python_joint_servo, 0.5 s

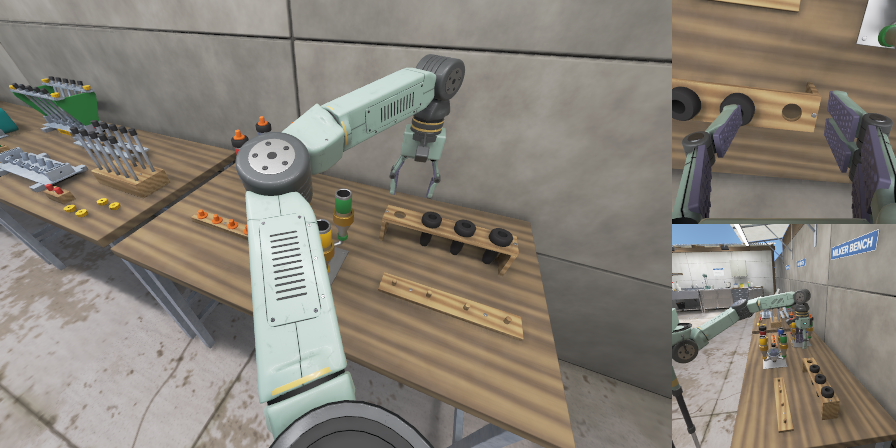R joints -29 110 84 74 72 101 141, 798 -102 229, -1 0 -100, 15 99 0, 76. Torso joints 616. Base. Head 8 42. Camera 239 12 592, 74 10 -67, 14 -99 0
arm.servo_j([-0.514, 1.914, 1.469, 1.300, 1.257, 1.759, 2.464])
arm.gripper.move(0.076)
torso.move(0.616)
base.move(0.000, 0.000, 0.000)
head.move(0.139, 0.732)

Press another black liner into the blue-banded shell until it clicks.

arm.servo_j([-0.301, 1.815, 1.560, 1.146, 1.348, 1.678, 2.539])
